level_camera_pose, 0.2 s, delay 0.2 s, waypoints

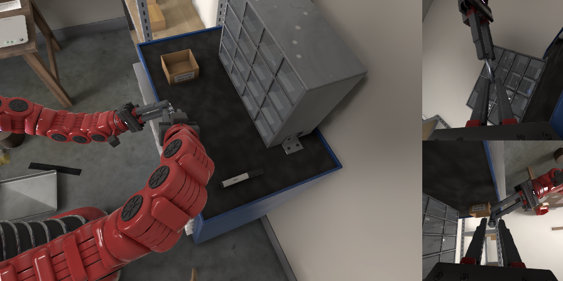R -56 543 333, -20 60 78, -98 -15 -14, 24. L -79 585 379, 88 -47 5, 46 82 -35, 12. Camera 699, 7 90 43, 100 -8 0
R486636333480560578402485486024 L480646345588453505546582465012

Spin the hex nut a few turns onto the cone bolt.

R486636333480560578418532454024 L480646345588453505546582465000
